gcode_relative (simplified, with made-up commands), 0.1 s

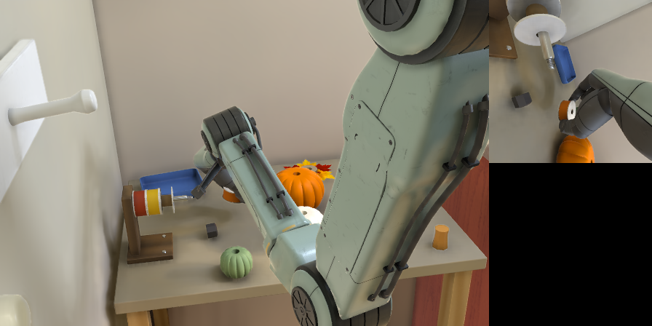R 678 -160 60, 10 -50 -86, 99 7 7, 26, tips 20 25 148, 20 86 150, 8 54 76, -14 51 67. Camera -188 354 613, 76 -48 -44, -55 -83 -5

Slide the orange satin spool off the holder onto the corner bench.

G91 G1 X2.6 Y-2.4 Z-5.4 A-2.7 B1.0 C0.1 S10.7
